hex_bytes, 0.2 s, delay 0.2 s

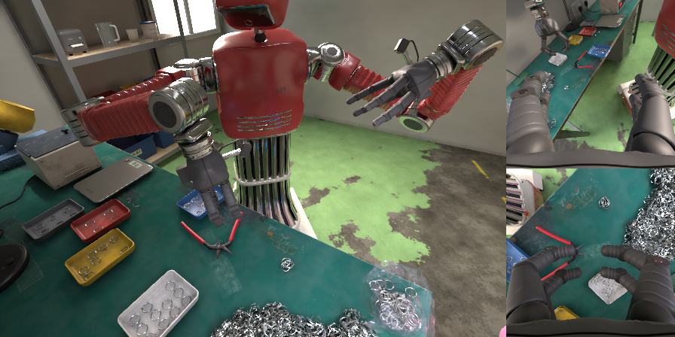R -78 377 371, 22 97 -8, 26 -14 -96, 34, tips 18 -28 132, 18 22 130, -18 22 130, -18 -22 130. L 241 245 551, -86 50 -7, 8 29 95, 126, tips 18 74 147, 18 -74 147, -18 -74 147, -18 74 147. Camera 1207, -4 58 81, 100 6 0

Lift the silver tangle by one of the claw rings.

8F391B95A8AC75F689C13800800800800800800800800800800800800800800800800800800000800800800800800800800800800800800800
